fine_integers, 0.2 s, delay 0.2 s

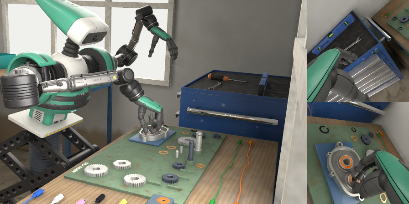R 511 -90 46, 1 1 -100, 77 63 1, 6, tips 14 33 124, 23 54 124, 6 55 124, -10 41 63, -22 39 57. L 376 330 266, 0 0 -100, -100 0 0, 96, tips 15 12 123, 21 -106 124, 4 -106 125, -13 -107 122, -28 -104 102. Base. Camera 963 -1169 422, -37 90 -23, 92 39 5
51115,-9038,4593,13445,28325,168,629,1398,3314,12356,2279,5355,12363,598,5531,12380,-1003,4068,6264,-2158,3944,5715,37611,32961,26646,-22204,22204,-27,9600,1504,1199,12309,2109,-10566,12423,401,-10620,12530,-1254,-10690,12154,-2815,-10437,10222,0,0,0

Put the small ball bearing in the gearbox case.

51496,-9163,5302,13482,28418,64,263,1545,3746,12291,2328,5601,12463,599,5750,12443,-1005,4114,6213,-2113,3955,5746,37933,32972,26564,-22218,22216,2,9600,1504,1199,12309,2109,-10566,12423,401,-10620,12530,-1254,-10690,12154,-2815,-10437,10222,15,12,5
